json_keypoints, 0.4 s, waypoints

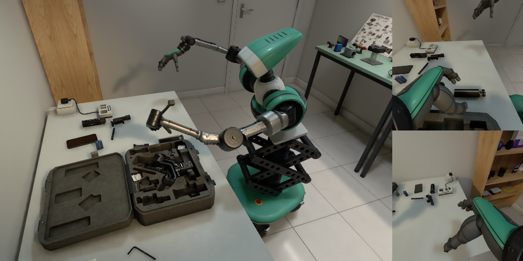R 613 -367 971, 19 57 -80, 94 -33 -1, 96, tips 15 -12 123, 21 106 124, 4 106 125, -13 107 122, -28 104 102. L 651 122 871, -44 -29 -85, -54 84 -1, 59, tips 15 -10 124, 24 -84 125, 6 -84 125, -10 -41 66, -21 -39 59. Base. Camera 643 1182 1615, -11 -80 -58, -99 12 2
{"right": {"points": [590.4, -435.2, 1066.9, 558.3, -347.8, 971.6, 667.9, -385.8, 970.4], "thumb": [15.0, -12.0, 123.1], "index": [21.1, 105.7, 124.2], "middle": [4.0, 106.3, 125.3], "ring": [-12.5, 106.7, 121.6], "little": [-28.1, 104.4, 102.2]}, "left": {"points": [703.6, 156.9, 972.8, 629.5, 154.8, 870.6, 672.1, 88.7, 871.3], "thumb": [14.9, -10.1, 124.2], "index": [23.9, -83.5, 125.2], "middle": [6.2, -83.9, 125.0], "ring": [-9.7, -40.5, 66.0], "little": [-21.1, -39.3, 59.4]}, "base": [0.0, 0.0, 0.000]}

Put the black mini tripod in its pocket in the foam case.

{"right": {"points": [590.5, -435.1, 1066.8, 558.4, -347.7, 971.5, 668.0, -385.7, 970.3]}, "left": {"points": [677.5, 82.0, 914.7, 618.8, 108.3, 806.0, 637.7, 31.7, 805.9], "thumb": [14.9, -9.9, 124.2], "index": [23.9, -83.7, 125.2], "middle": [6.2, -84.3, 125.0], "ring": [-9.7, -40.5, 65.6], "little": [-20.8, -39.3, 59.5]}}
